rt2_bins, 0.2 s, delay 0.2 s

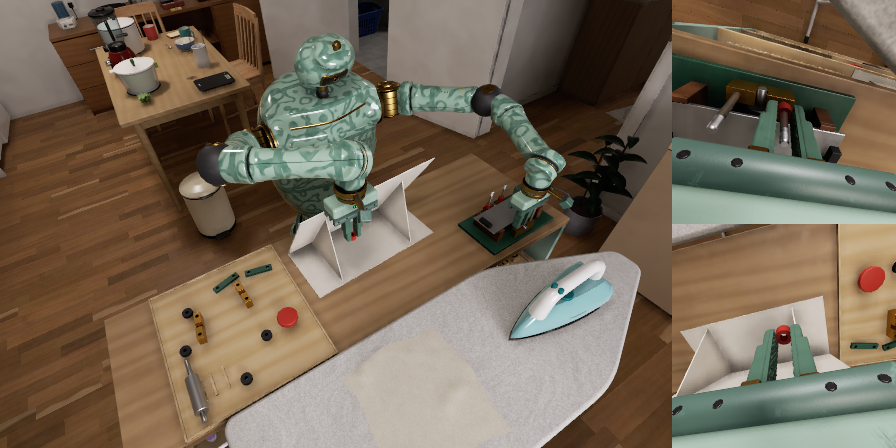R 530 -157 242, 0 0 -100, 4 -100 0, 16. L 621 355 69, -1 0 -100, 4 -100 0, 16. Base. Camera 1049 -446 889, -63 30 -72, 49 87 -6

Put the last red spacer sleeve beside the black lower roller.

0 128 128 128 128 128 128 254 128 128 128 128 128 128 255 128 128 128
